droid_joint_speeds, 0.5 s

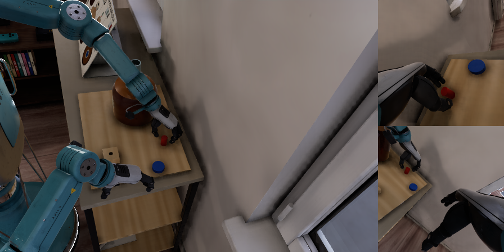R joints 7 54 -8 139 34 -84 42, 402 -296 169, 0 0 -100, 100 0 0, 96, tips 15 -12 123, 21 106 124, 4 106 125. L joints 84 -2 -114 54 65 -31 43, 593 -61 53, 0 0 -100, -83 56 0, 43, tips 15 -18 124, 24 -76 126, 6 -76 125. Torso joints 296. Camera 311 -713 955, 32 57 -76, 93 -34 14

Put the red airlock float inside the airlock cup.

[0.00, 0.00, 0.00, 0.00, 0.00, 0.00, 0.00, 0.00, 0.000, 0.000, 0.000, 0.000, 0.000, 0.000, 0.000, 0.000, 0.000, -0.04, 0.01, 0.07, -0.01, -0.05, -0.03, -0.03, 0.81, 0.000, -0.014, 0.000, 0.000, 0.017, 0.000, 0.000, 0.019, 0.000, -0.001]
